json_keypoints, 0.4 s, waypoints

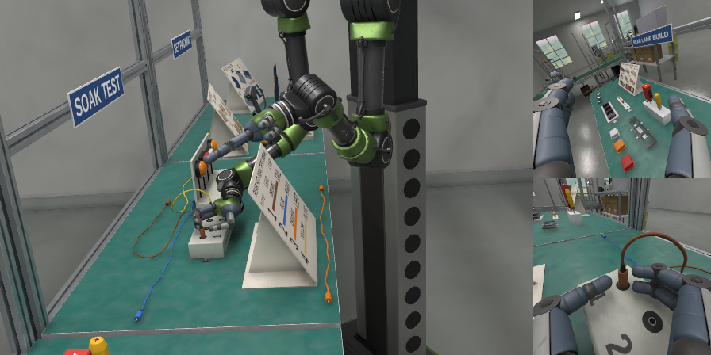R 493 -47 874, 86 46 -22, 48 -87 9, 24, tips 0 -21 129, 12 20 130, -12 19 131. L 572 464 1253, 81 58 -7, 50 -75 -43, 126, tips 0 75 145, 12 -74 147, -12 -74 147. Base. Camera 989 1477 1556, -40 -86 -32, -89 45 -9
{"right": {"points": [389.9, -101.9, 900.3, 482.9, -28.1, 872.5, 504.0, -66.3, 876.3], "thumb": [0.0, -21.1, 129.3], "index": [11.5, 20.1, 130.4], "middle": [-11.5, 19.4, 130.7]}, "left": {"points": [474.4, 394.5, 1261.2, 608.3, 409.0, 1221.2, 535.5, 518.9, 1284.1], "thumb": [0.0, 75.2, 145.4], "index": [11.5, -74.1, 146.5], "middle": [-11.5, -74.1, 146.5]}, "base": [0.0, 0.0, 0.000]}

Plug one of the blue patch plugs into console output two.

{"right": {"points": [374.8, -124.5, 950.9, 477.1, -61.9, 928.5, 491.5, -103.0, 922.7], "thumb": [0.0, -21.0, 129.2], "index": [11.5, 20.7, 130.4], "middle": [-11.5, 19.9, 130.4]}, "left": {"points": [473.5, 394.3, 1261.5, 607.4, 408.8, 1221.6, 534.6, 518.7, 1284.5]}, "base": [-0.1, -0.2, 0.000]}
